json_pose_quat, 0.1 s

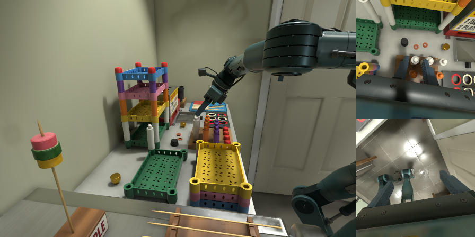R 347 -288 233, 0 0 -100, 0 -100 0, 110. L 610 102 139, 57 10 -82, 18 -98 0, 31. Base. Camera 348 751 379, 45 -82 -36, -88 -48 -2
{"right": {"position": [0.347, -0.288, 0.233], "rotation": [0.000, 1.000, 0.000, 0.000], "gripper": 0.110}, "left": {"position": [0.610, 0.102, 0.139], "rotation": [0.026, -0.950, -0.085, -0.301], "gripper": 0.031}, "base": [0.000, 0.000, 0.000]}

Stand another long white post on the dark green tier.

{"left": {"position": [0.608, 0.100, 0.137], "rotation": [0.025, -0.950, -0.084, -0.300]}}
